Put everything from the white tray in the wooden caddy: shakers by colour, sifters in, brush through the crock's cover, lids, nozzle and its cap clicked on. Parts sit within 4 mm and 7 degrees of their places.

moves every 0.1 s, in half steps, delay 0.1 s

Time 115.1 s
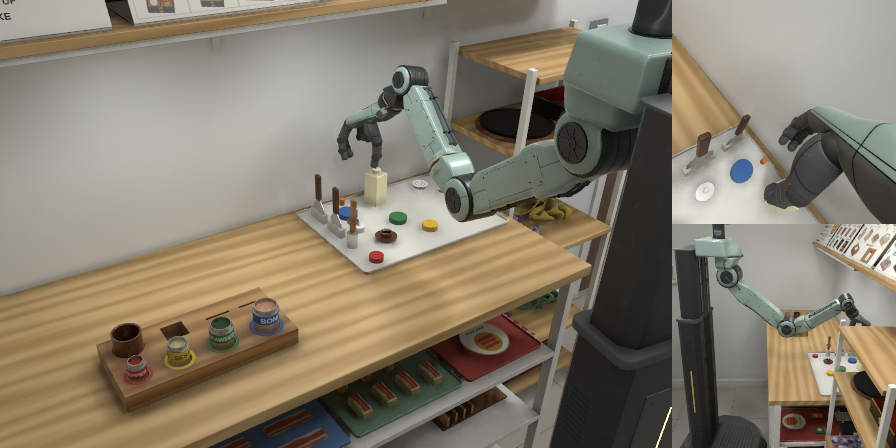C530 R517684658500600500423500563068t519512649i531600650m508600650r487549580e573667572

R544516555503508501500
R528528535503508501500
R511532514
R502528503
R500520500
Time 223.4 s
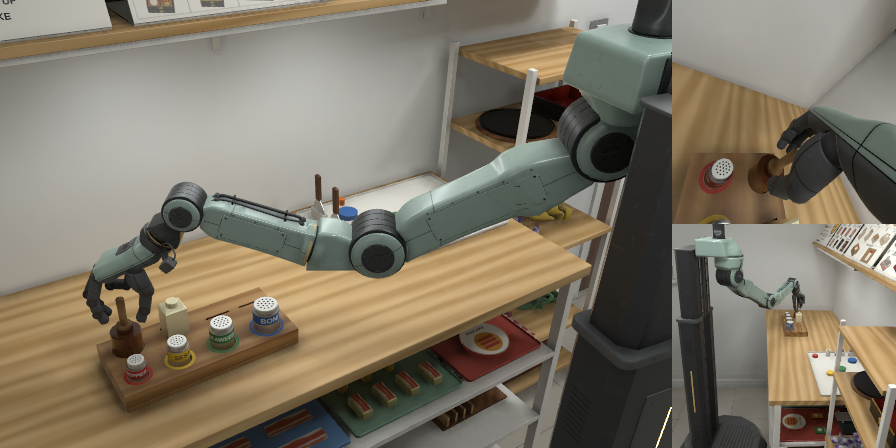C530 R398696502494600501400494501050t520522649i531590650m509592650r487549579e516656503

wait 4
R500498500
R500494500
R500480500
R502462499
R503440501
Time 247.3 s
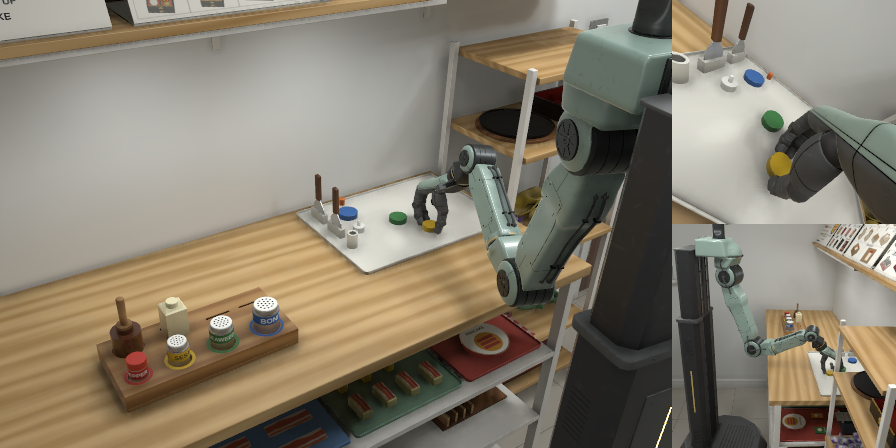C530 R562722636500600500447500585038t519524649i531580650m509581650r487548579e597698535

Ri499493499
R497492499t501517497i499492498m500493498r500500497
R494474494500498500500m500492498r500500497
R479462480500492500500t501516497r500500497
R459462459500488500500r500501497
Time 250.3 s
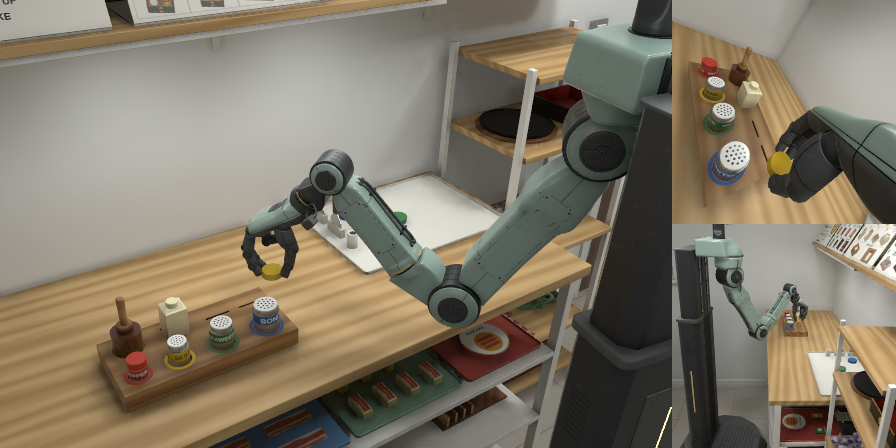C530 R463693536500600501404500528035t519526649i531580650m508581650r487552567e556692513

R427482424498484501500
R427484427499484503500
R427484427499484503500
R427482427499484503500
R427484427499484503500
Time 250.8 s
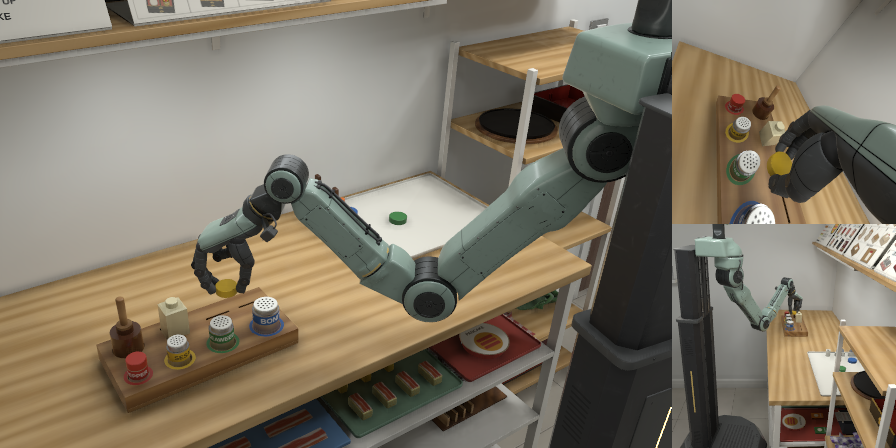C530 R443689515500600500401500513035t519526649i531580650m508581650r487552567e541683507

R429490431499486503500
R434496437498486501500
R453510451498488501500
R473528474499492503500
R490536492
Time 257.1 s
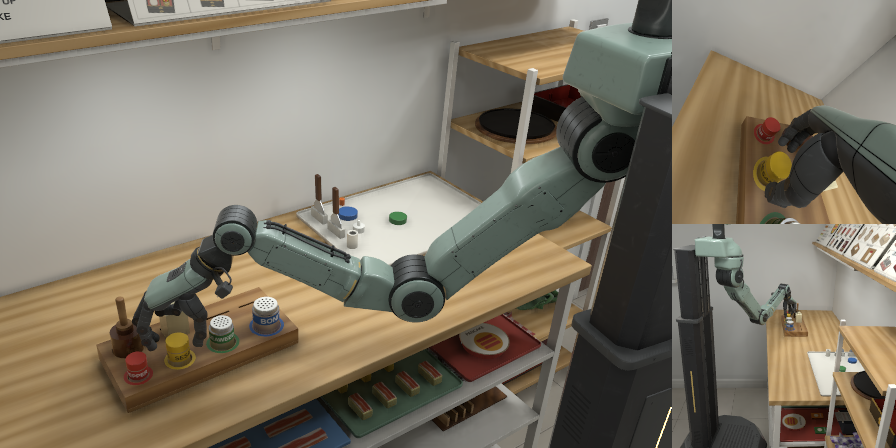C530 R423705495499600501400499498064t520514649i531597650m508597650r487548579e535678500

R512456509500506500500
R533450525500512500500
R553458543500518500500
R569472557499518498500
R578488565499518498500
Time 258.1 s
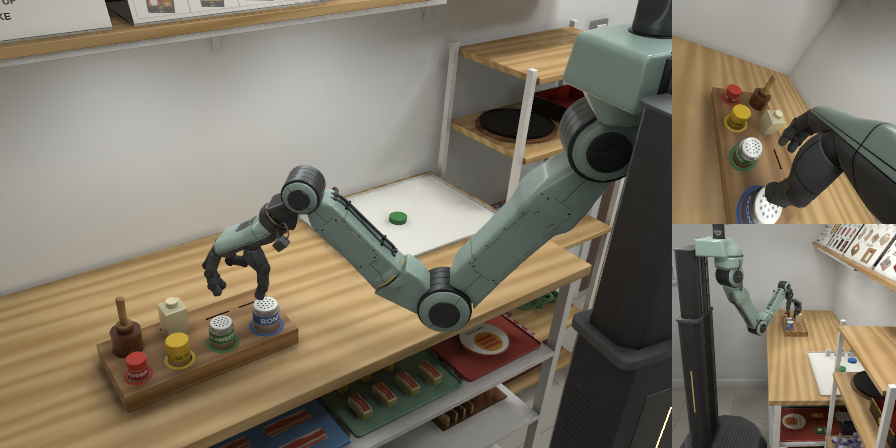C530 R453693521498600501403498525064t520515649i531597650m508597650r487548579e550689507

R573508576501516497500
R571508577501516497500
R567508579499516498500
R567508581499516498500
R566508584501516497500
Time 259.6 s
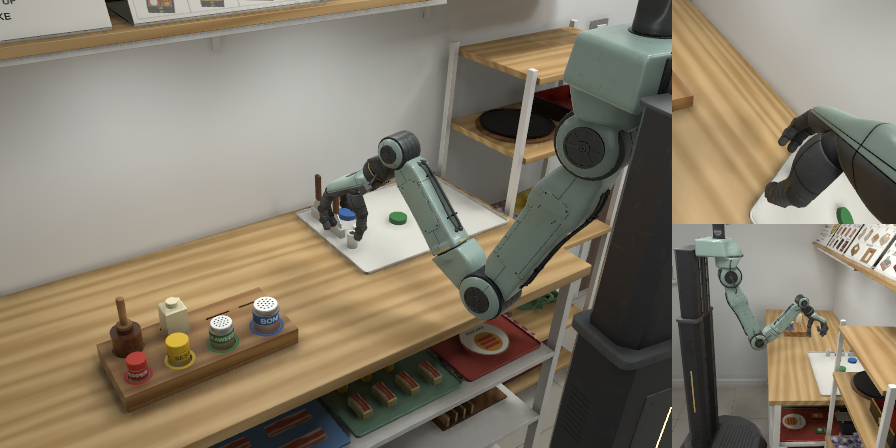C530 R505699590499600500424499565064t520515649i531597650m508597650r487548579e577697526

R555506586502516499500
R555506586502516499500
R556506587502516499500
R555506586502516499500
R555504586500516500500
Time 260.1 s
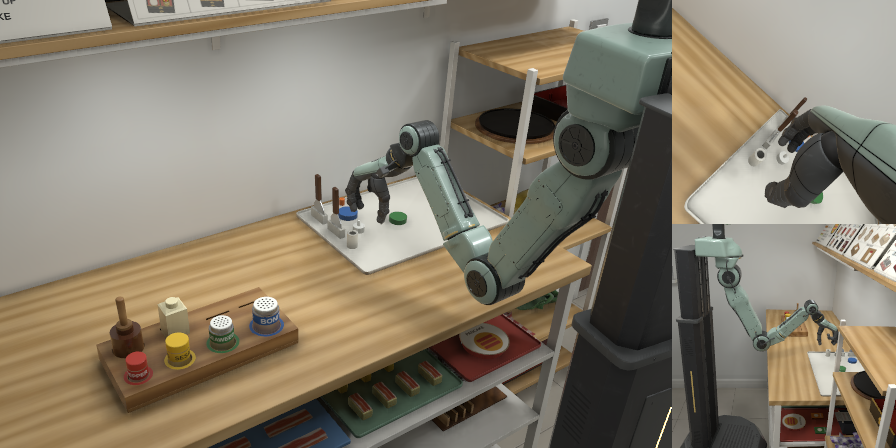C530 R521700615499600500435499576064t520515649i531597650m508597650r487548579e580695535

R554506584500516500500
R555508586502516499500
R554512584502516499500
R551512579502516499500
R541520562502514499500
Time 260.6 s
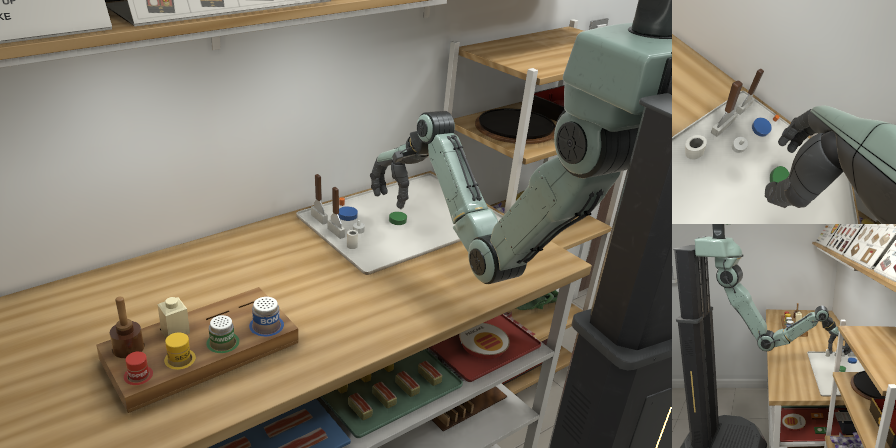C530 R536703638499600499447500585064t520515649i531597650m508597650r487548579e584691547

R525532539502510499500
R512534521503506501500
R503530505
R499520498
R497512499502500499500
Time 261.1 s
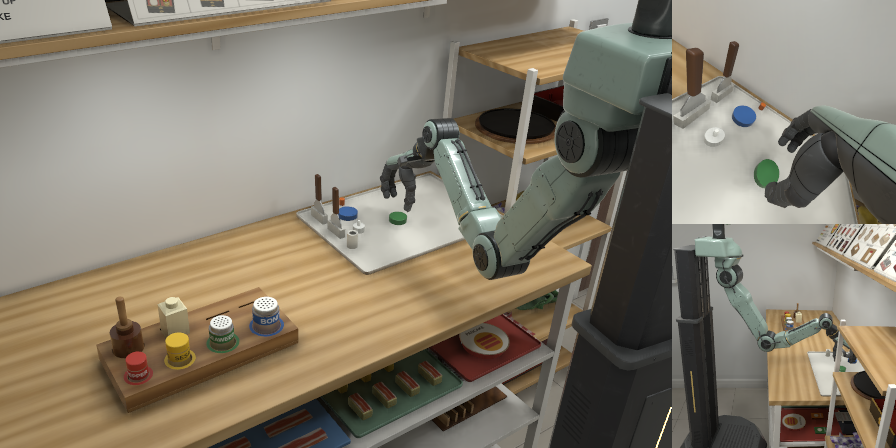C530 R541711646499600500453500588064t520515649i531597650m508597650r487548579e586690549

R498506501
hold
hold
hold
R501514497
R501530497
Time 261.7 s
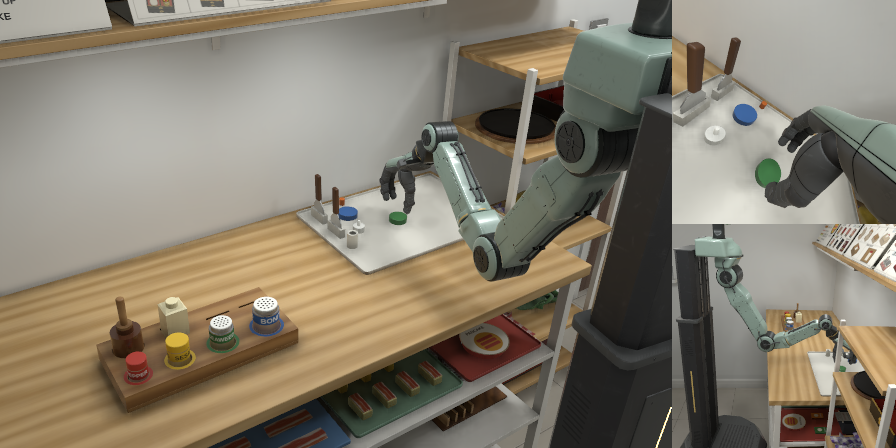C530 R541712646499600501453499588064t520515649i531597650m508597650r487548579e586691548

R500538500
R500538500
R502532499
R502522499
R500510500
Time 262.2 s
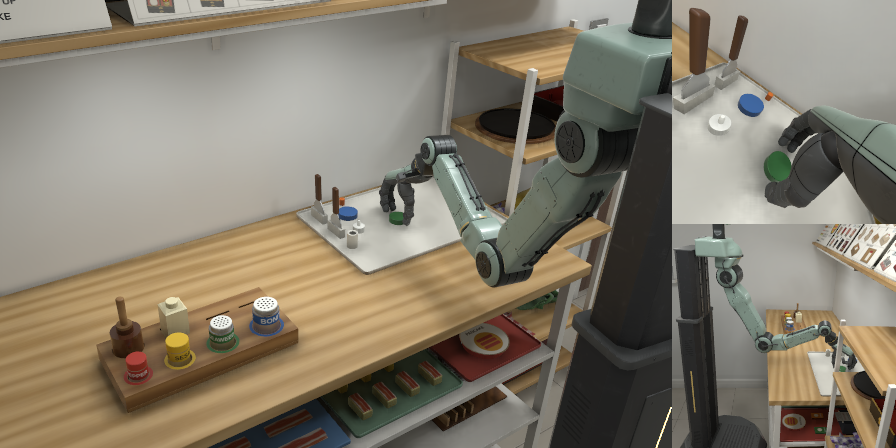C530 R541721646500600500453500588064t520515649i531597650m508597650r487548579e587692545

hold
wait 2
Rt500502500i500498500m500498500
Rt500505500i500495500m500495500
Rt500505500m500495500
Rt500505500i500495500m500495500
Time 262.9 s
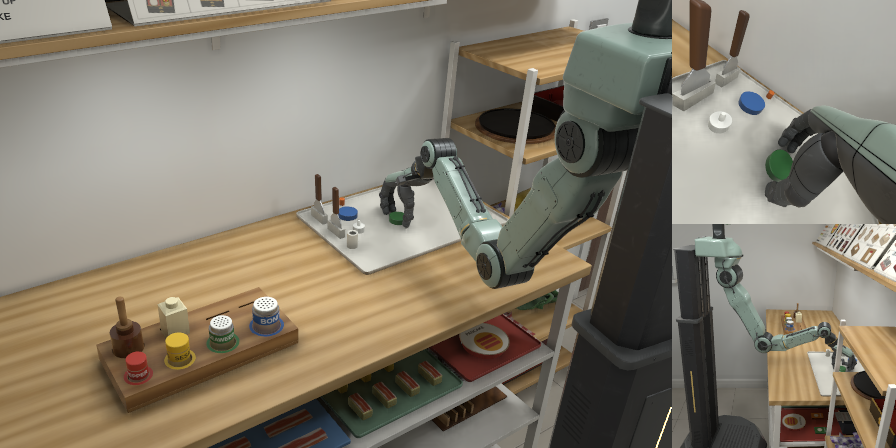C530 R541722646499600501453499588059t520516649i531595650m508595650r487548579e587693545

Rt500504500i500495500m500495500
Rt500504500i500494500m500495500
Rt500504500i500494500m500495500
Rt500504500i500494500m500495500
Rt500499500i500494500m500495500
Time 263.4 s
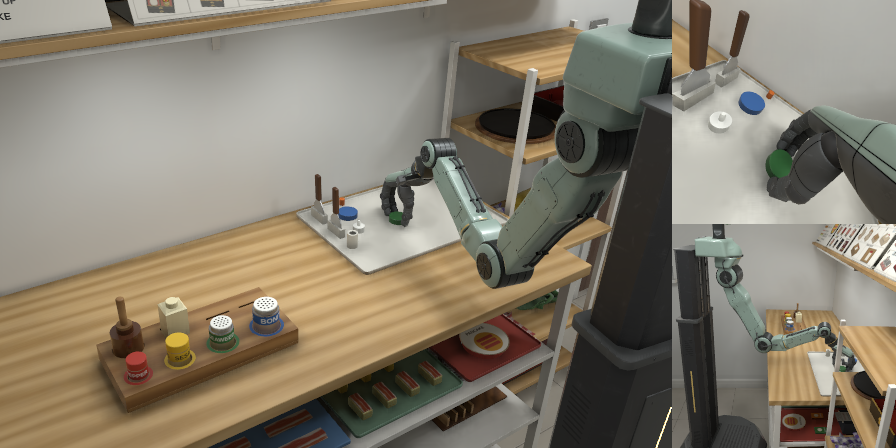C530 R541722646499600501453499588045t520522649i531586650m508587650r487548579e587693545

Rt500503500i499498500m500499500
Rt500510499i499497499m500497499r500500498
Rt501517497i499496498m500496498r500500496
R499498498t501517497i499494498m500494497
R497482495500498500500t501517497i499491498m500491497r500500496
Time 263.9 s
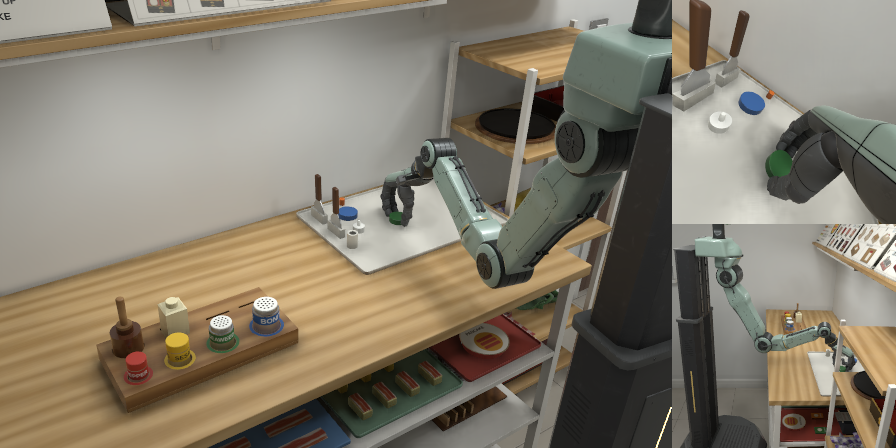C530 R541722646499600501453499588041t520524649i531584650m508585650r487548577e587693545

R491466489500496500500t501515497r500500497
R476460468500490500500r500500497
R460464445500486500500t501516497r500501497
R448470428499484498500
R441474421499482498500m500492498r500501497
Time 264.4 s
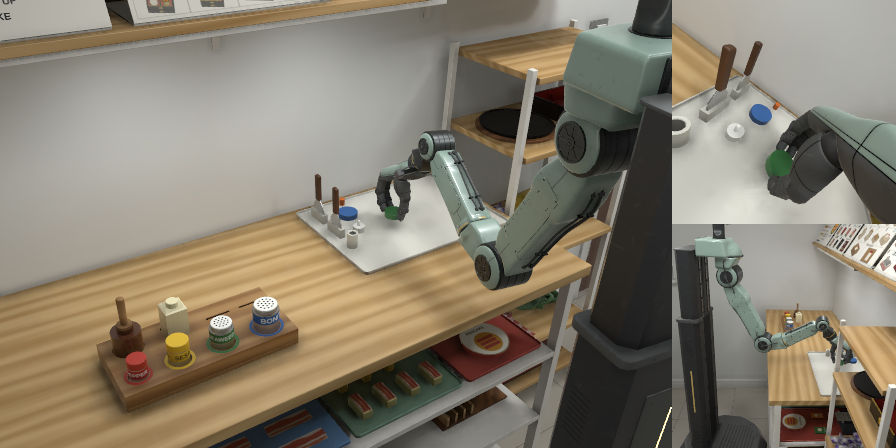C530 R536714639499600501447499585041t520524649i531583650m508584649r487549572e586693543

R439478417498482501500
R441480416498482501500r500501498
R440482415497482499500
R438480416497482499500r500502499
R439480417498482501500
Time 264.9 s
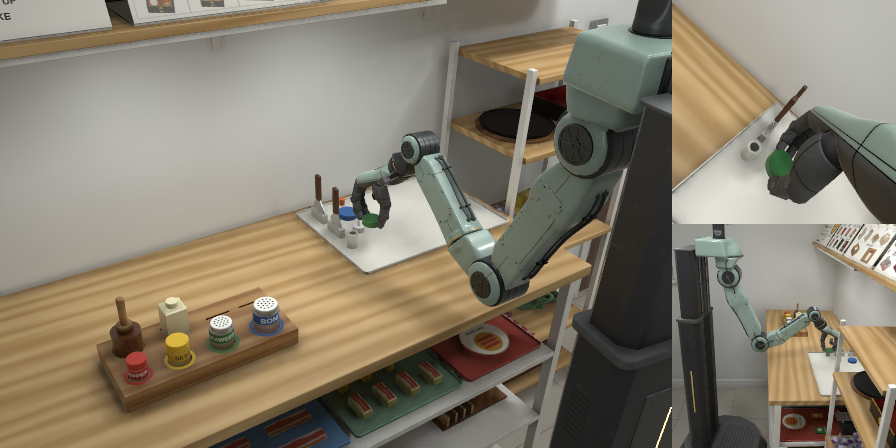C530 R520708616500600501433499575041t520524649i531583650m508584650r487550569e582696534

R439482417498482501500
R440482415498482501500
R440480415498482501500
R439480417497482499500
R439482417497484499500
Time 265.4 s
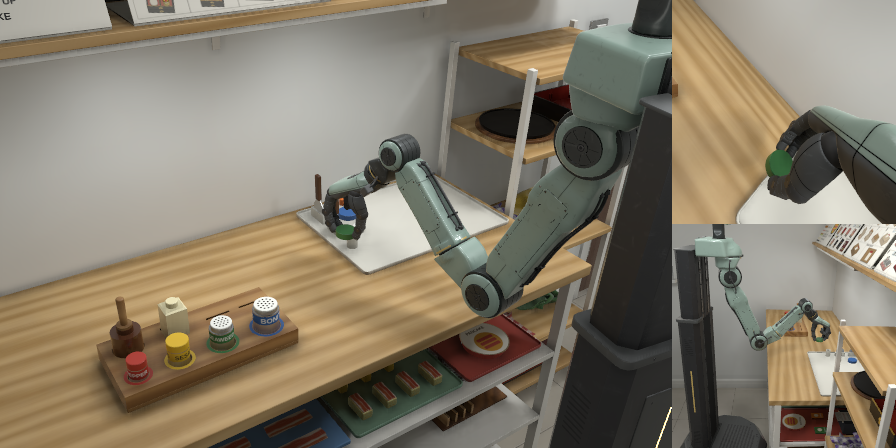C530 R503702592499600501422499562041t520524649i531583650m508584650r487552568e577697527

R439480417500484500500
R439480417500482500500
R439480417498482501500
R439480417498482501500
R441480416498482501500
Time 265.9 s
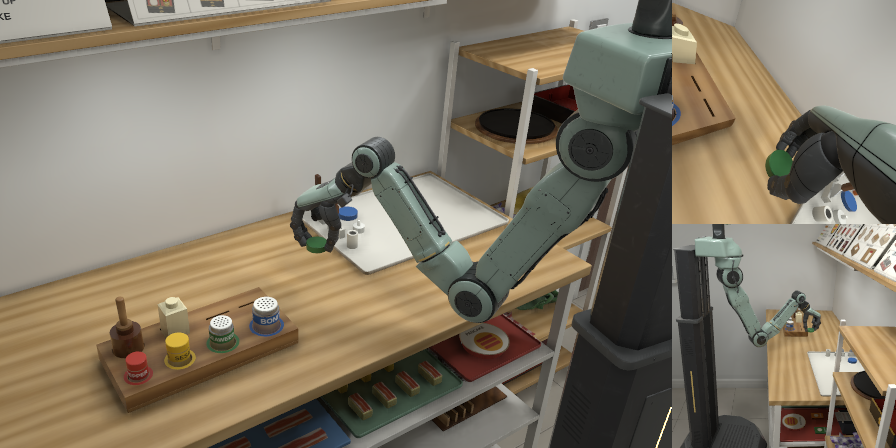C530 R486697569500600501413499549041t520524649i531583650m508584650r487552568e569696522

R441480416498484501500
R439480417498484501500
R440480419498482501500
R442480418498482501500
R441480416498482501500
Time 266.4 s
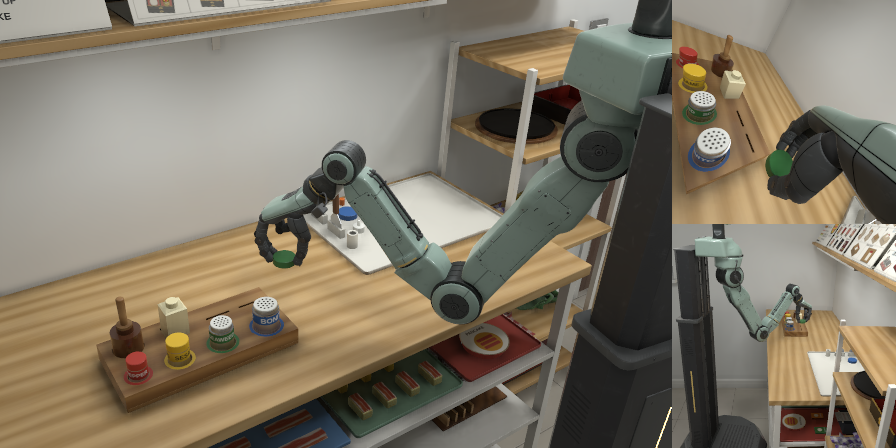C530 R469691545500600501406500533041t520524649i531583650m508584650r487552568e559692517

R439482417498482501500
R439480417498484501500
R441482416499484503500
R442484418499482503500
R446490425500482500500
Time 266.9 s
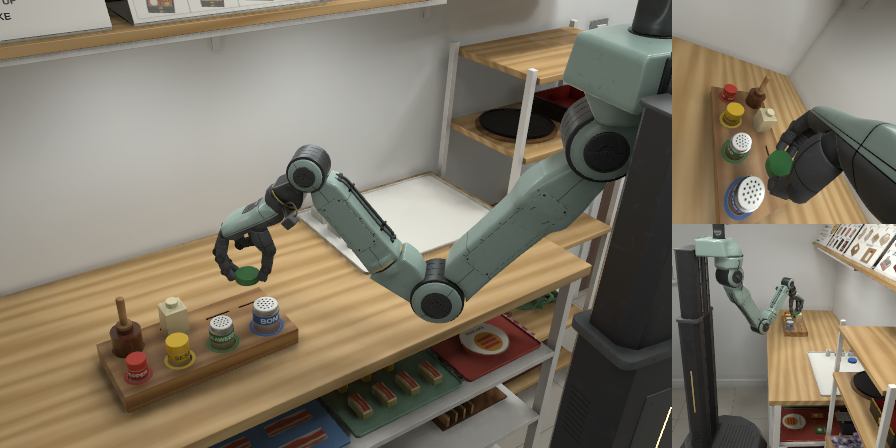C530 R453686522500600500402500517041t520524649i531583650m508584650r487552568e546686510

R452498435498484501500
R470518457499490503500
R487534482499494503500
R498536497
R501528502
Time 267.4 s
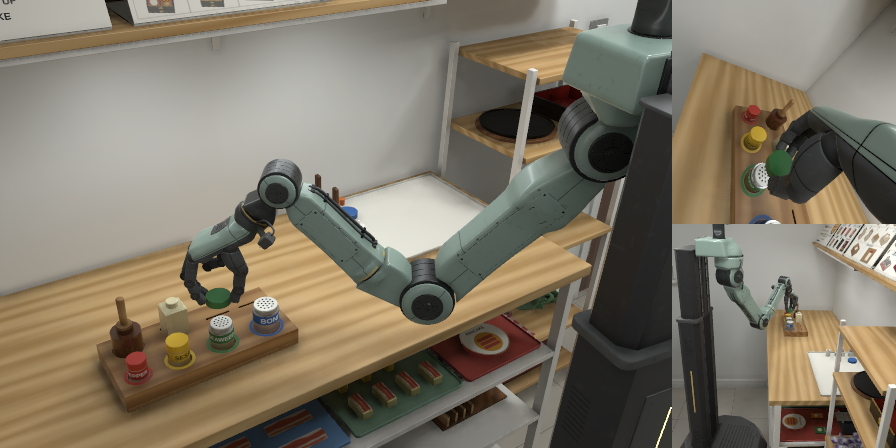C530 R442689507500600500400500505041t520524649i531583650m508584650r487552568e541683505

R501516502
R501508502
hold
hold
hold
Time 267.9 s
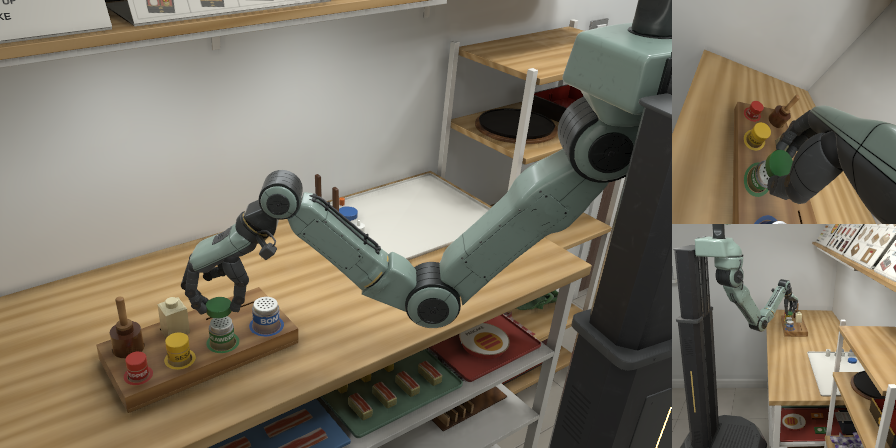C530 R442693507499600500400499505041t520524649i531583650m508584650r487552568e544685505

R500500500
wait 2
R500512500502500499500
R502524499
R502526499502500499500
R500522500
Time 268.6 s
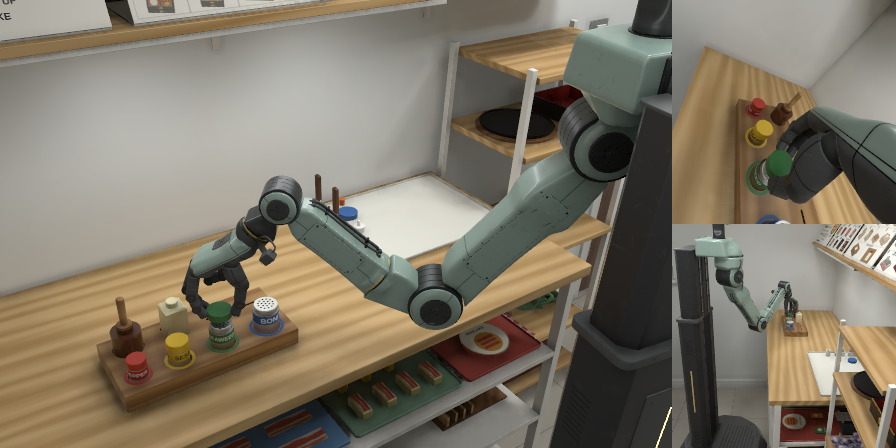C530 R443697507500600501400500505041t520524649i531583650m508584650r487552568e545686504

R500520500
R500520500
R500520500
R500518500
R502516499
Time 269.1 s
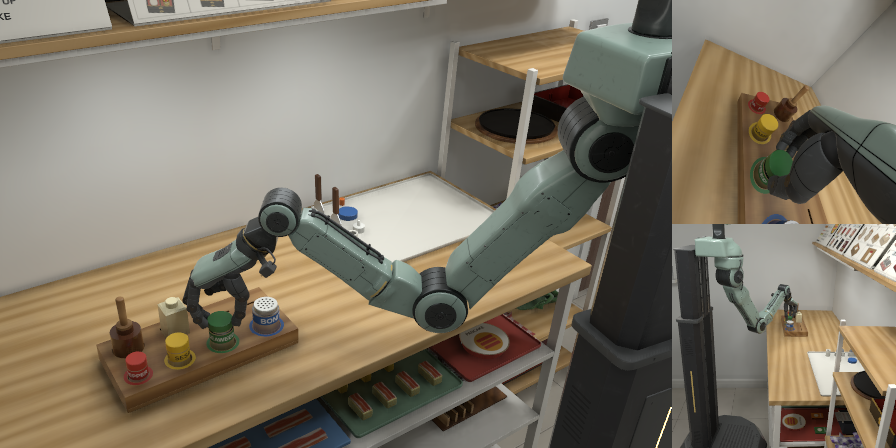C530 R442702507500600501400500505041t520524649i531583650m508584650r487552568e547687504

R500514500
R500518500
R500524500
R500522500i500493499r500500499
hold
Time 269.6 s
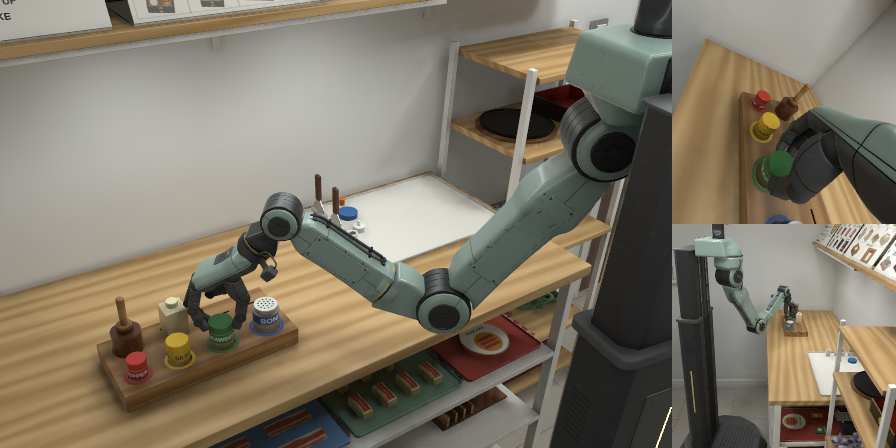C530 R442704507499600501400499505040t519523648i531583649m508584649r487552568e548688504

R500508500
R500496500
R500492500
R500488500
R502488499
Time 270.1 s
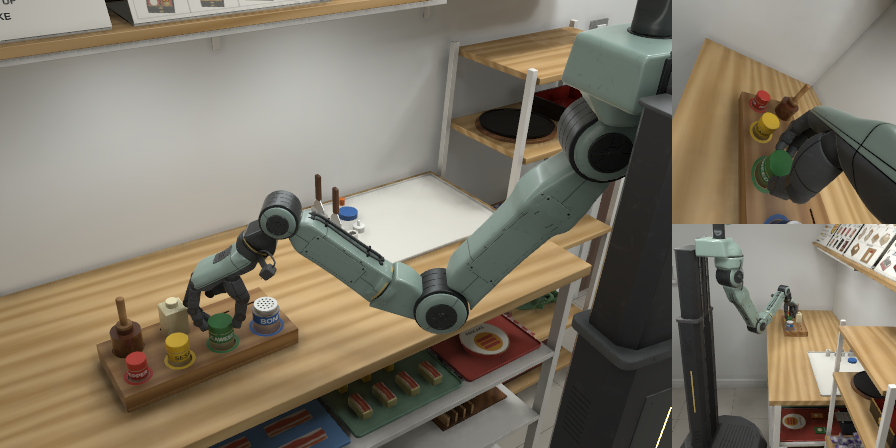C530 R442703507500600501400500505041t520524649i532583650m508584650r487552567e548688504

hold
R500498500
hold
hold
hold
R500506500
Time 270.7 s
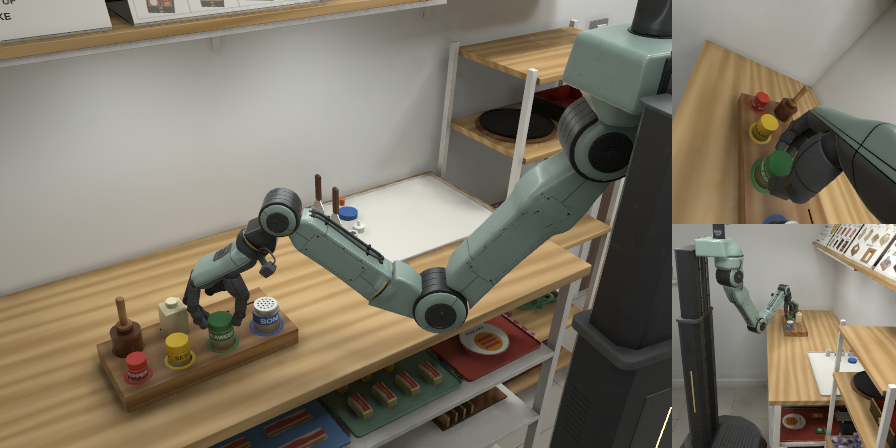C530 R442702507500600501400500505041t520524649i532583650m508584650r487552567e547687504

R500514500
R500512500
hold
hold
Rt501509499i499496499m500496499
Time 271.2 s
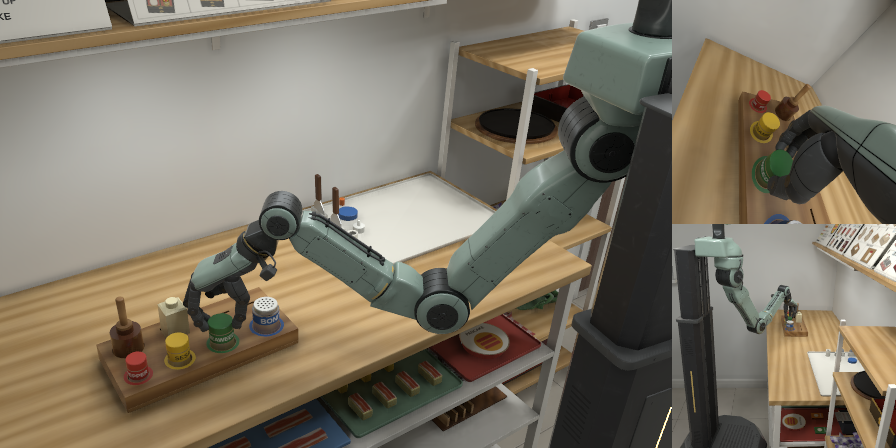C530 R442703507500600501400500505041t520524649i532583650m508584650r487552567e548688504

Rt500501500i500499500m500499500
Rt500499500i500501500m500501500
hold
R501502502t500500499i500502500m500502500
hold
Rt500496500i500505500m500505500r500500501
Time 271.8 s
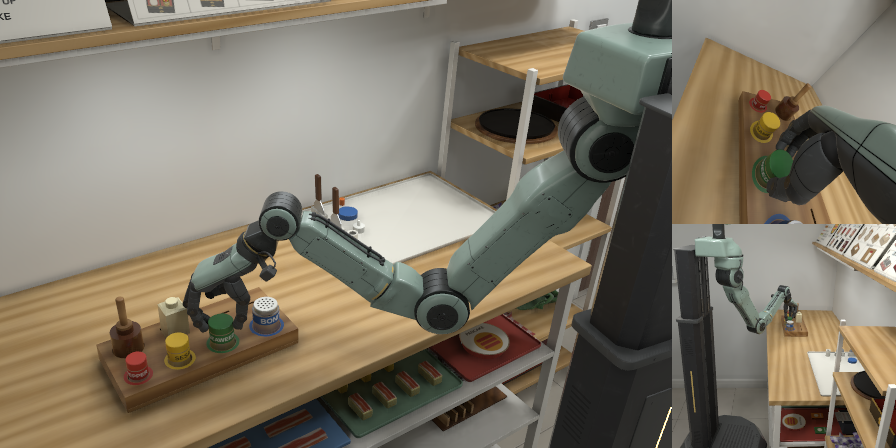C530 R442704507500600501400500505045t520521648i532584650m508586650r487552567e548688504

Rt500492501i500510500m500509500r500498506
Rt500490501i499513500m500511500
Rt500492500i499511500m500510500r500499506
Rt500497500i499506500r500499506
Rr500499506
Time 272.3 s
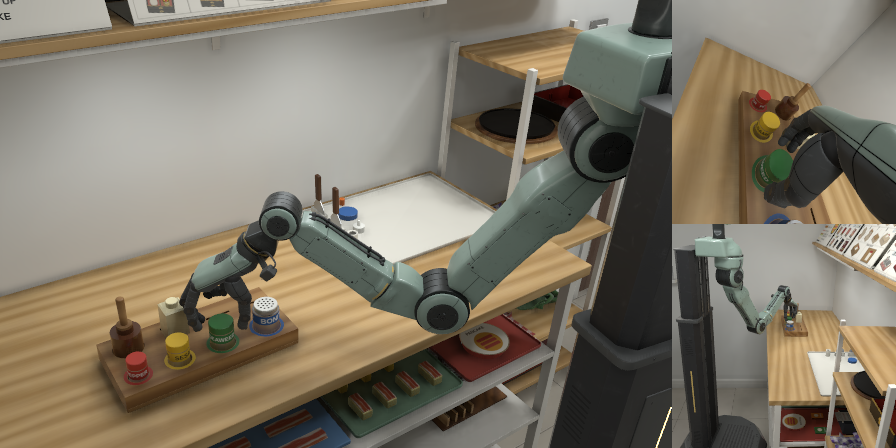C530 R442704507500600501400500505068t519511649i531599650m508598650r487550573e548688504

Rt500501500r500499504
hold
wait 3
R500498500
R501488502
R503472505500502500500
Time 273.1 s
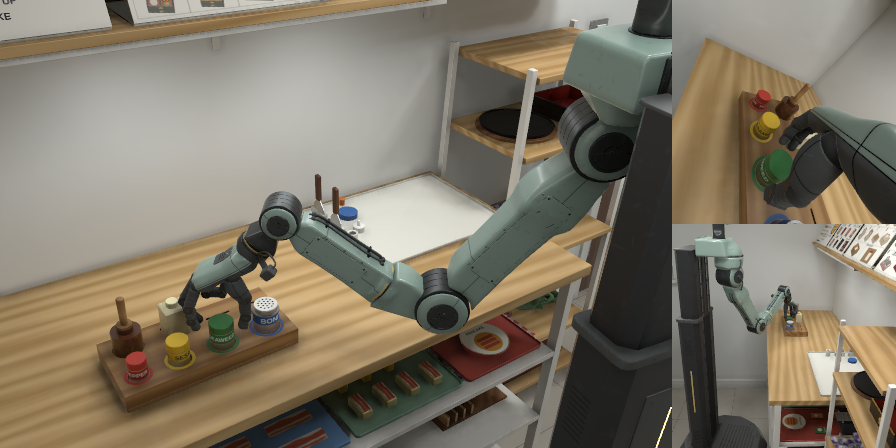C530 R442704507500600501400500505070t519511649i531601650m508601650r487549579e548688504

R511464522500504500500
R522466550500508500500
R534474573499510498500
R539480586499510498500
R541484592500512500500
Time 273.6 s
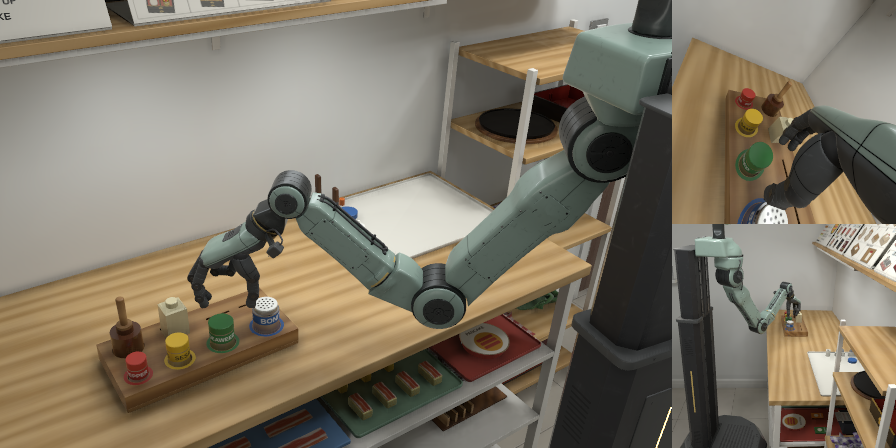C530 R447696517500600501401500510070t519511649i531601650m508601650r487549579e548687508

R541488592500512500500
R543488593502510499500
R543490593502510499500
R543490593499510498500
R542490594499512498500
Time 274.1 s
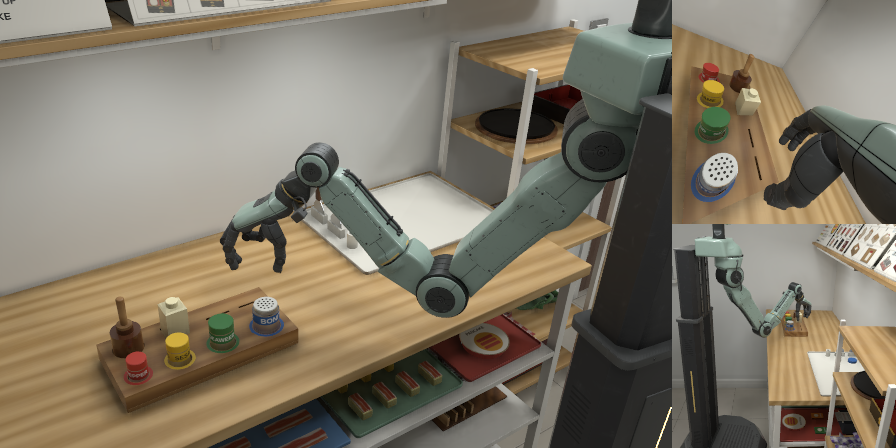C530 R458692543499600501402499521070t519511649i531601650m508601650r487549579e552689518

R541490592502512499500
R543490593502512499500
R543490593500510500500
R542490594500510500500
R542488594502512499500
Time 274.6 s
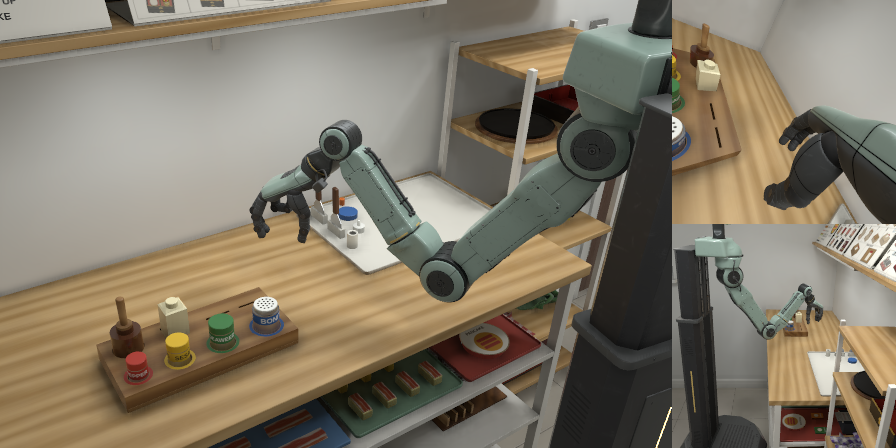C530 R470689569499600500405499531070t519511649i531601650m508601650r487549579e556688530

R541488592502512499500
R543490593500510500500
R543490593500510500500
R542490594502512499500
R541490592502512499500
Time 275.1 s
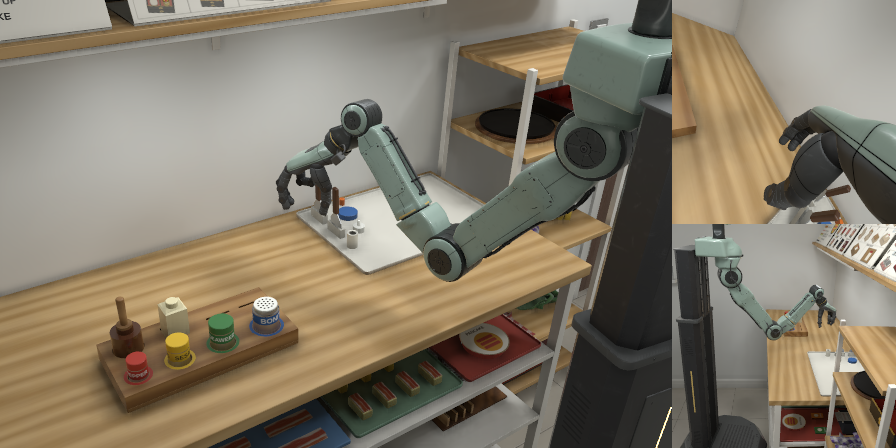C530 R482686596500600500409500541070t519511649i531601650m508601650r487549579e559684542

R542488591500510500500
R542488591500510500500
R543490593503512501500
R542492594503512501500
R541498592502512499500
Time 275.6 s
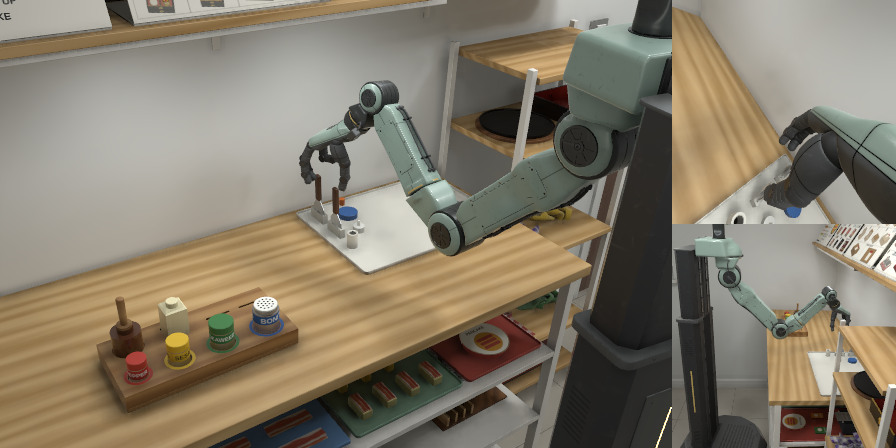C530 R494683622500600500413500550070t519511649i531601650m508601650r487549579e563678555

R542508591500514500500
R541528585501514502500
R535552575503516501500
R525572555503516501500
R515584533503512501500
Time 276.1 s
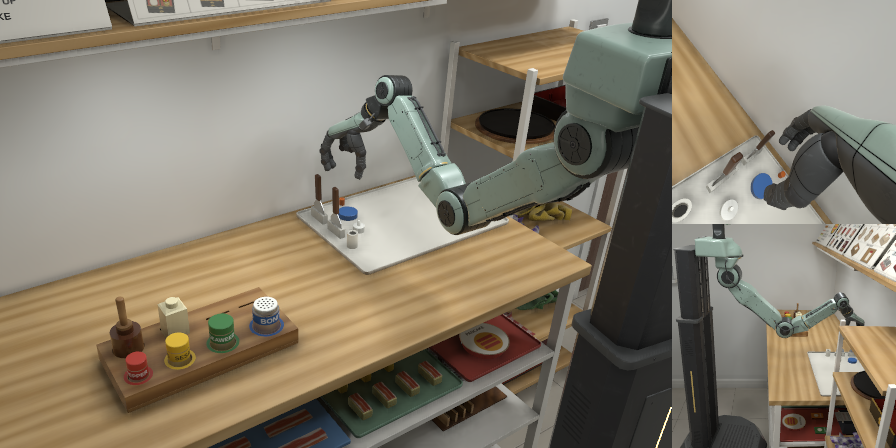C530 R505689646500600499421500561070t519511649i531601650m508601650r487549579e568672565

R507580517502510499500
R502568508502508499500
R500552500503504501500
R500538496
R499522498
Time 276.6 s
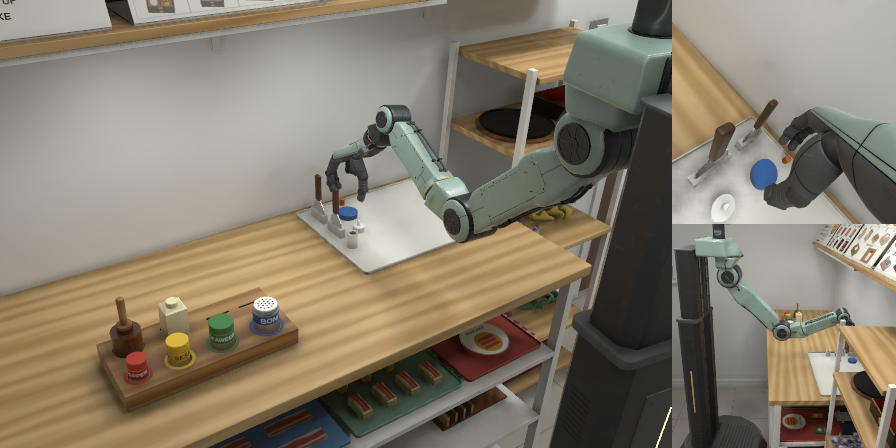C530 R507708652500600500426500567070t519511649i531601650m508601650r487549579e571676562

R499512498
hold
R500502500
hold
hold
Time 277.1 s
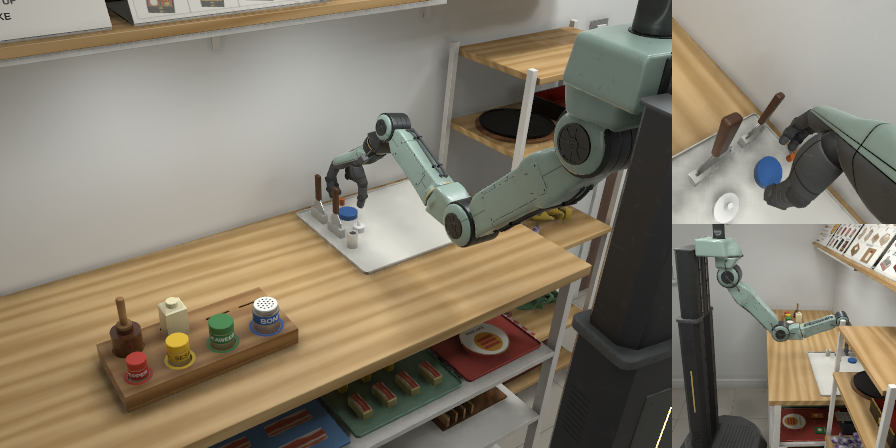C530 R507712651500600500426500567070t519511649i531601650m508601650r487549579e571677561

hold
R500514500
R502530499
R502538499
R502538499
R500532500
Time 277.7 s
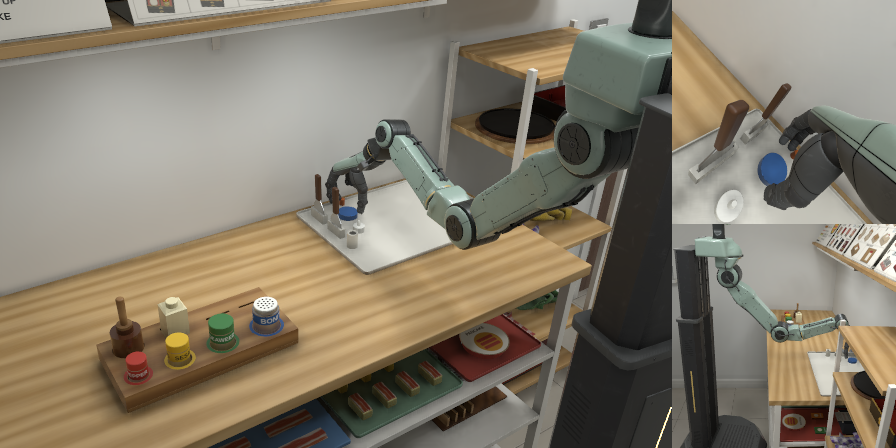C530 R507717651500600500426500567070t519511649i531601650m508601650r487549579e572678560

R500522500
R500510500
hold
hold
Rt500502500i500499500m500498500
Rt500505500i500495500m500495500
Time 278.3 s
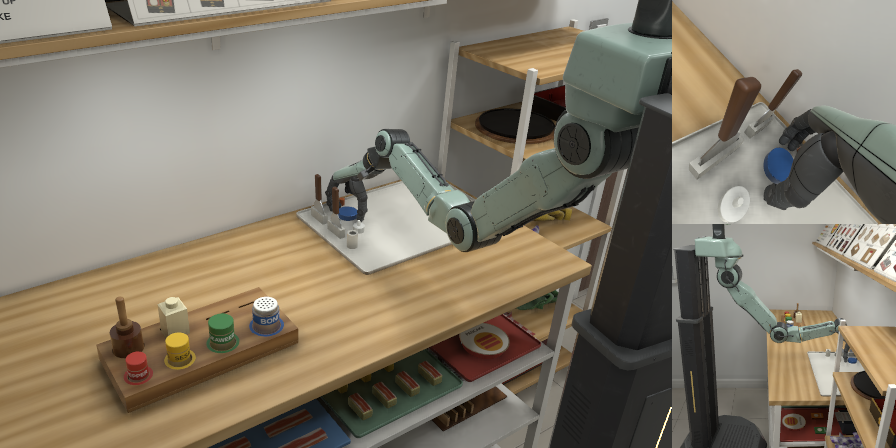C530 R507722651500600500426500567070t519511649i531601650m508601650r487549579e572679559

Rm500495500
Rt500504500i500495500m500495500
Rt500504500i500495500m500495500
Rt500504500i500495500m500495500
Rt500504500i500495500m500495500
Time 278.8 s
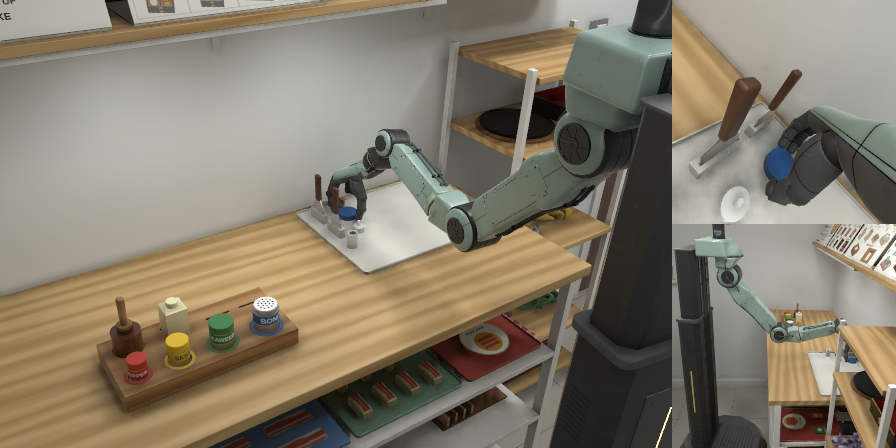C530 R507722651500600500426500567056t520518649i531593650m508593650r487549579e572679559

Rt500504500i500494500m500495500
Rt500504500i500494500m500495500
Rt500502500i500499500m500499500
Rt500509499i500497499m500498499r500500498
Rt501515497i499495498m500495498r500500496
R500498500t501516497i499493498m500493498
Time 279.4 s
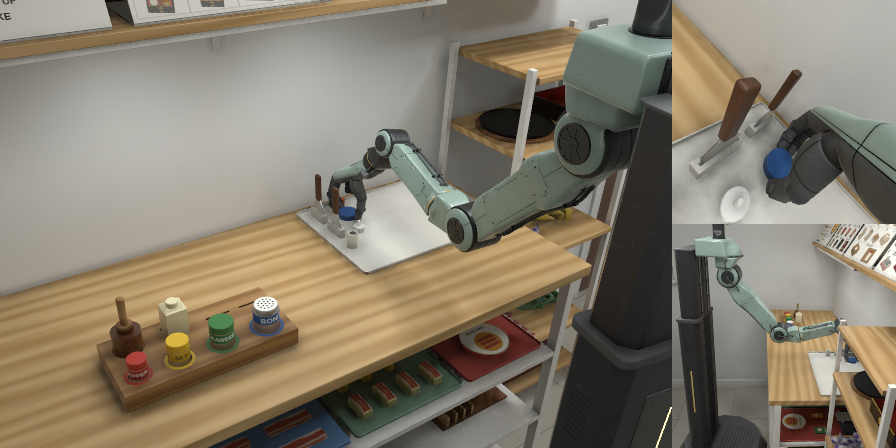C530 R507722651500600500426500567049t519520649i531588650m508589650r487549579e572679559

R500482500t501516498i499491499m500491498r500500497
R500460500500498500500t501515498r500500497
R500438500500496500500r500500497
R502422499500494500500t501516497r500501497
R500408496500490500500m500493498r500501497
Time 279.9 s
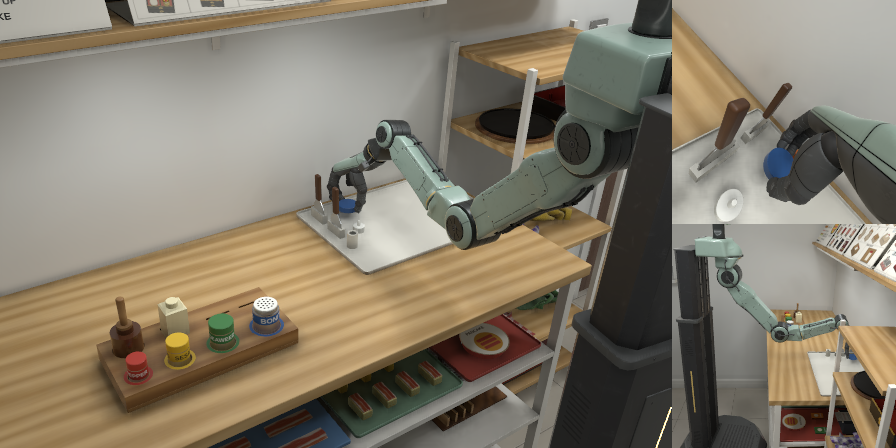C530 R507714651500600501425499566047t520521649i531588650m508588650r487549573e572678561

R497402490499490498500
R492404479497488499500r500501497
R485410463498486501500
R480424442499488498500
R474440425499488498500r500501499
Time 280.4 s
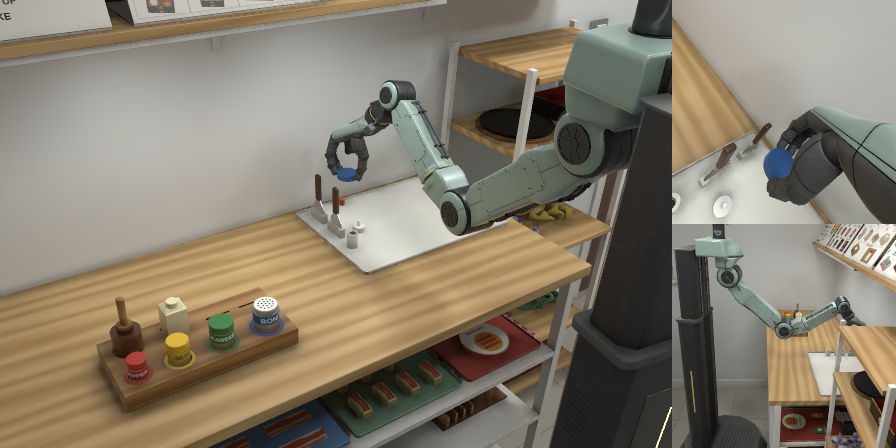C530 R506689646499600501419499558047t520521648i531588650m508588650r487550568e569673565

R469464412497486499500
R466482407497488499500
R465492405497490499500
R465500402497490499500
R465502402499490498500
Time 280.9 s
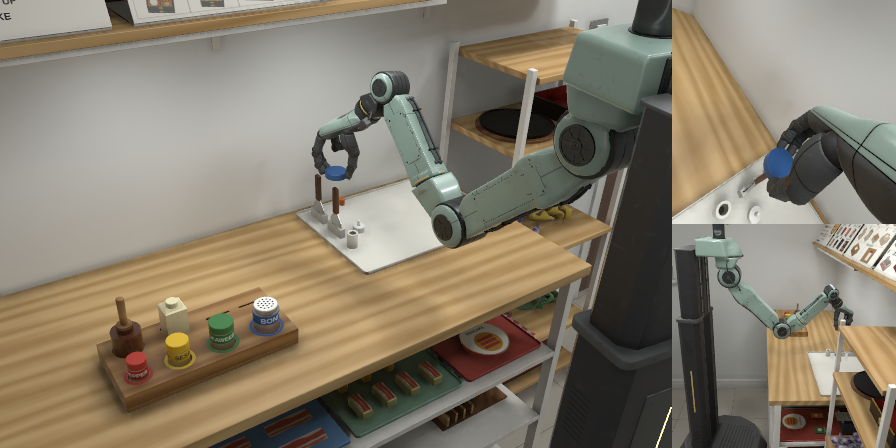C530 R498679623499600501413499549047t520521648i531588650m508588650r487551568e564677557

R465502402499490498500
R465504402497490499500
R466504404498488501500
R466502404498490501500
R466502404497490499500
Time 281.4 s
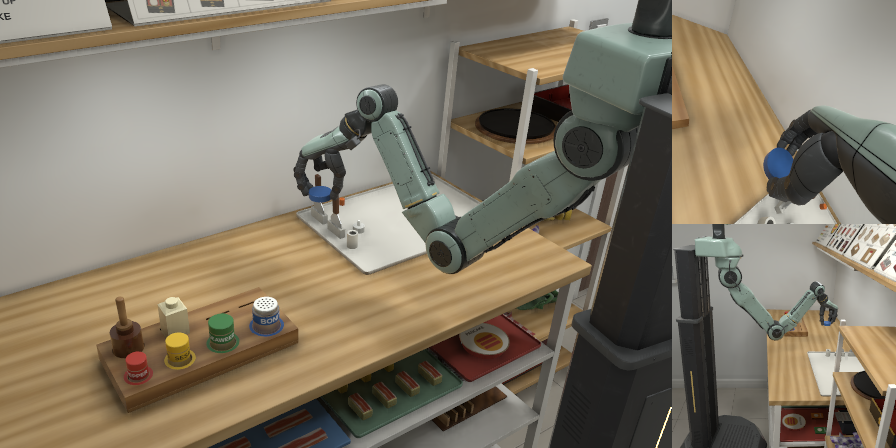C530 R488680596499600501409499541047t520521648i531588650m508588650r487551568e560684544

R466502404497490499500
R468504403499490498500
R466502404500490500500
R466500404498490501500
R466500404497490499500
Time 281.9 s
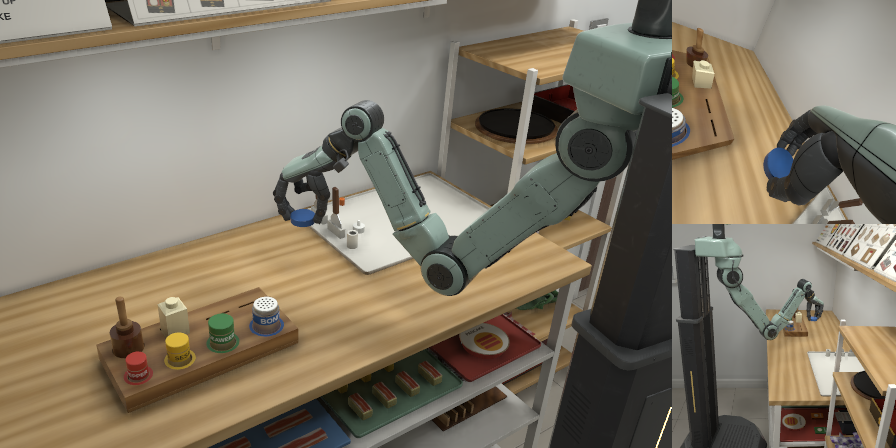C530 R479680569500600501405499532047t520521648i531588650m508588650r487551568e557687531

R467502405499490498500
R467502405500490500500
R467502405498490501500
R469504404498490501500
R468508407500490500500
